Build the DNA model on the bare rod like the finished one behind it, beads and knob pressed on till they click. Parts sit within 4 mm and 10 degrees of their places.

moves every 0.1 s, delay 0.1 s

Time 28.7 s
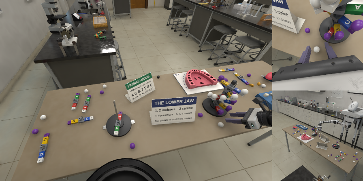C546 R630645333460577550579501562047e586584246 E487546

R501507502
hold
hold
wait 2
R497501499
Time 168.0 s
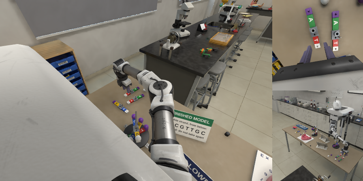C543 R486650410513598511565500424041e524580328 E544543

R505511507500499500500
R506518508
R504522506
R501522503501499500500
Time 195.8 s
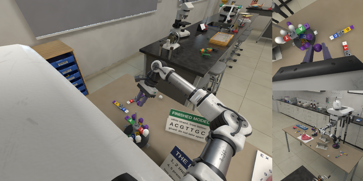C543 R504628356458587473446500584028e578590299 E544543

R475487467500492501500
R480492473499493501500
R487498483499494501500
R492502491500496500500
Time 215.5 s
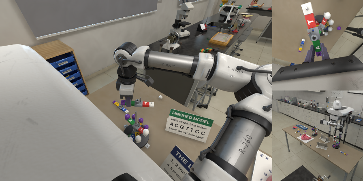C543 R493602336500600500490500400021e573544296 E544543

hold
hold
hold
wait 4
R499500496
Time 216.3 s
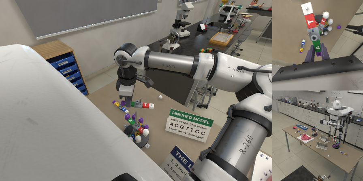C543 R494603336500600499487499401021e573544295 E544543

R498501491501500499500
R497503486
R497504484501501498500
R498505489
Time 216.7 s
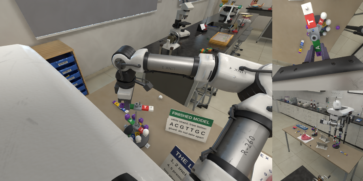C543 R493604332501600500487501401021e573543294 E544543

R500506495
R500507499500500500500e501506502
R500509500
R500513500
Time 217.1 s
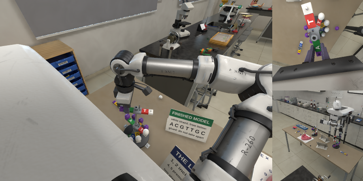C543 R492606330502600501486501401021e573543294 E544543

R500518500
R500527500
R500534500
R500535500
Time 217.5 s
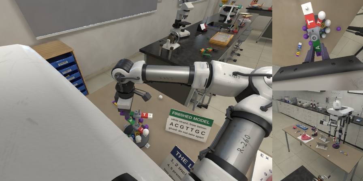C543 R492615330502600501486501401021e574546296 E544543

R500531500e496499504
R500524500e493491502
R500517500e493488501
R499512500e494491501
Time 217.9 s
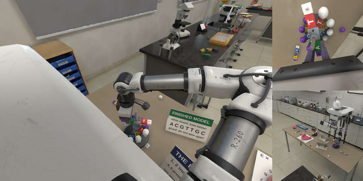C543 R492627330502600501486501401021e572547298 E544543

R500508500e495493501
R500504500
hold
R500500500
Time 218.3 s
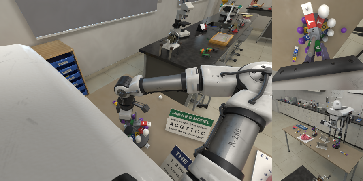C543 R492630330502600501486501401021e570544298 E544543

hold
R500500500500500500510
R500500500500500500506
hold
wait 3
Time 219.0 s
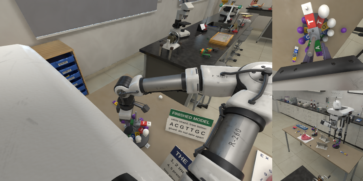C543 R492630330502600501486501401027e570544298 E544543

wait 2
R498496500
R497491500500500500521
R495485501e500501501
R497482501500498499500e503507501
R507485500500495498500e507506496
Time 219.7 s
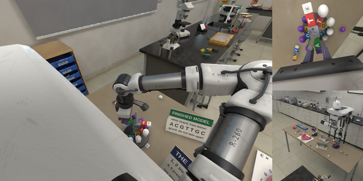C543 R491627330502600501486501401027e570544298 E544543

R521489499500493497500
R536494498500491496500
R546498498500489495500e530515474
R554501497500487494500e533520469
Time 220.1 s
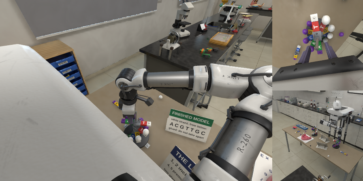C543 R499622329506600501495502400048e575544293 E544543

R557504496500487494500
R558504495501487494500
R558505493501487494500
R558505493501487495500
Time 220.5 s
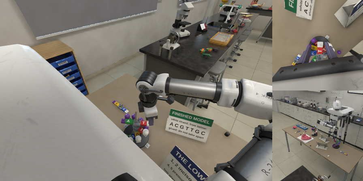C543 R521623327513599503514501401048e588550278 E544543

R557506492501487495500
R557505491502487495500
R556505490502487495500
R556505489502487496500
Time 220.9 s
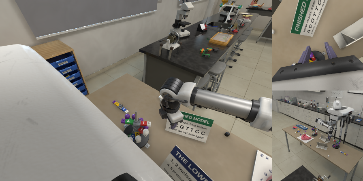C543 R545625324519598508532501405048e596551257 E544543

R556505488502487496500
R556504487502486496500
R555503485502486496500
R554503483502485497500
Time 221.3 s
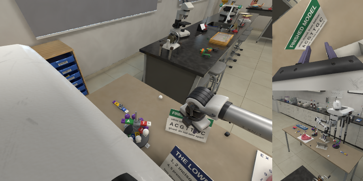C543 R568627318522596514550501413048e599554234 E544543

R553503482502485497500
R553502480502484498500
R551501478502484498500
R550499474502483498500
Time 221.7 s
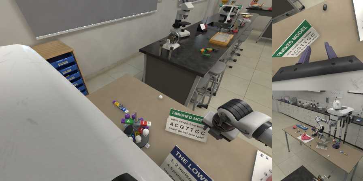C543 R590628310522595521567501426048e596558212 E544543

R548499472501483499500
R547498470500483499500e483503465
R545497468500482499500e484503471
R543496465500481499500
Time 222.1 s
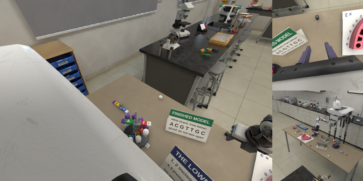C543 R610628298517595527583501444048e590561195 E544543

R541496463500481500500
R539496461499481500500
R536495459499480500500
R534495456499480500500
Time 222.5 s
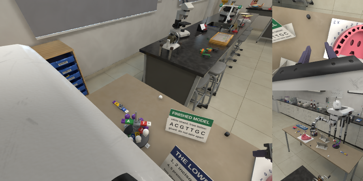C543 R627626283510595530595501467048e584566185 E544543

R532495454498480500500
R530495453498480499500
R527496452498480499500
R524497451498480500500
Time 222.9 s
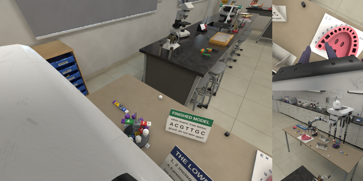C543 R640624264501595530600501495048e581570180 E544543

R521496451498480499500
R518497450498480499500
R516499448498480499500
R513501448498480499500
